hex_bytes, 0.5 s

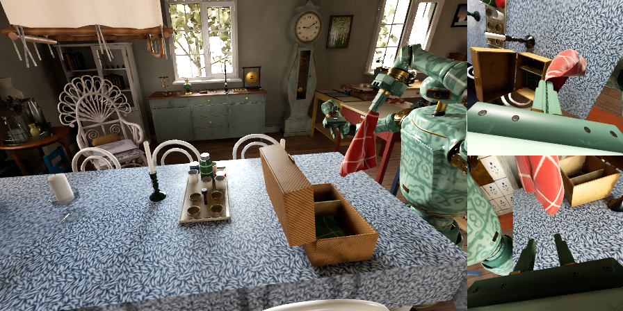R 565 461 1134, 2 58 -82, -100 -1 -3, 35. L 559 239 883, -43 90 -4, 90 43 8, 1. Base. Camera 683, -1 44 90, 100 3 0

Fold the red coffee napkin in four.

8C98558487E6947823AEC800800800800800800FFF800800800
